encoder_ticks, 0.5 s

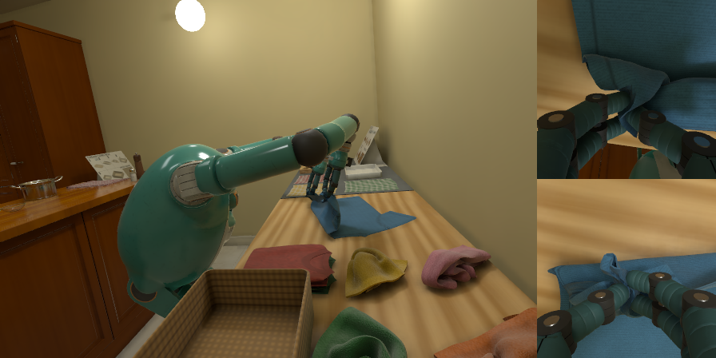R joints 126 49 -75 80 118 -105 -25, 495 -72 903, -35 1 -94, 2 100 0, 0, tips 0 -7 145, 12 8 146, -12 10 146. L joints 113 66 -71 93 -66 106 -35, 472 200 842, -40 1 -92, -3 -100 0, 0, tips 0 7 145, 12 -5 146, -12 -5 146. Torso joints 322. Base. Camera 301 -1035 1156, 0 98 -18, 99 -2 -12
3485,2600,1195,2963,3395,855,1765,0,0,-7,145,12,8,146,-12,10,146,3330,2796,1237,3107,1294,3251,1646,0,0,7,145,12,-5,146,-12,-5,146,322,0,0,2048

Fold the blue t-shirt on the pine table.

3458,2630,1209,3060,3450,869,1831,0,0,23,125,12,-17,133,-12,-14,134,3343,2805,1190,3110,1340,3246,1637,0,0,-24,124,12,19,132,-12,20,132,324,0,0,2048
